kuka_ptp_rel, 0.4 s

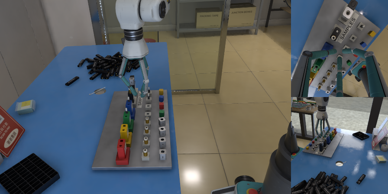R joints 102 43 -103 122 88 -81 -112, 528 -123 92, -2 0 -100, -98 -18 2, 19, tips 0 -16 199, 14 8 199, -13 8 200. Torso joints 247. Base. Camera 338 584 538, 20 -82 -54, -98 -20 -6

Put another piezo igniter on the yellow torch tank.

PTP_REL {A1 -1.71, A2 6.22, A3 -1.95, A4 2.81, A5 -4.05, A6 1.78, A7 -2.03}
GRIP(18.7)
